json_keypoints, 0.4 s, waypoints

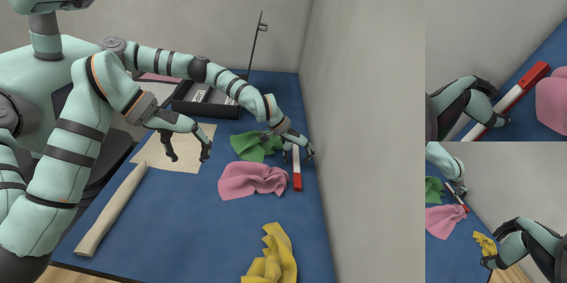R 519 -171 222, 17 3 -99, 97 17 17, 44, tips 13 11 104, 18 68 105, 4 68 105. L 764 125 24, 12 0 -99, -99 -3 -12, 43, tips 12 -12 105, 18 -67 106, 3 -67 105. Base. Camera 662 -528 527, -21 79 -58, 97 25 0
{"right": {"points": [499.2, -174.8, 340.0, 487.8, -176.4, 216.3, 550.2, -165.4, 227.1], "thumb": [12.8, 10.8, 104.5], "index": [17.5, 68.0, 105.1], "middle": [3.9, 67.5, 105.4]}, "left": {"points": [749.0, 124.8, 142.7, 732.6, 124.0, 19.7, 794.7, 125.7, 27.4], "thumb": [12.5, -11.6, 104.7], "index": [17.9, -66.6, 105.6], "middle": [3.1, -67.0, 105.3]}, "base": [0.0, 0.0, 0.000]}

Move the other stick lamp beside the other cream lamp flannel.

{"right": {"points": [499.3, -174.6, 339.9, 487.9, -176.2, 216.2, 550.3, -165.2, 227.0], "thumb": [13.0, 10.4, 104.8], "index": [17.7, 67.8, 105.3], "middle": [3.9, 67.7, 105.4]}, "left": {"points": [748.8, 124.8, 137.3, 732.8, 124.0, 14.4, 794.6, 125.7, 22.1], "thumb": [12.5, -11.4, 104.7], "index": [18.0, -67.0, 105.6], "middle": [3.1, -67.4, 105.4]}, "base": [-0.1, 0.0, 0.000]}
